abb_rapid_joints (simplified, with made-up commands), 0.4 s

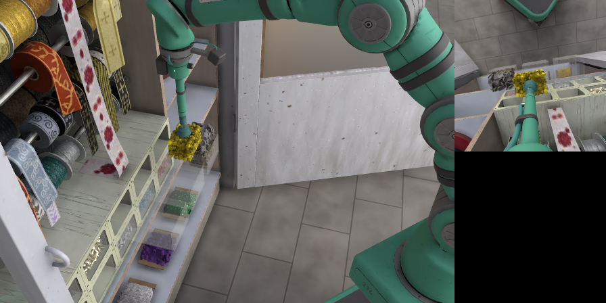R joints 60 21 18 71 -23 82 -38, 364 -519 850, 1 -1 -100, 71 71 0, 0. Torso joints 385. Camera 663 250 1566, -34 -64 -69, -88 48 -1
MoveAbsJ [59.7,20.9,18.4,70.9,-23.5,82.2,-38.4], v10, fine, tool0;
g_MoveTo 0.0;
Set_torso [385.2];

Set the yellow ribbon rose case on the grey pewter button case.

MoveAbsJ [66.8,26.5,14.9,64.9,-25.5,87.3,-47.4], v300, fine, tool0;
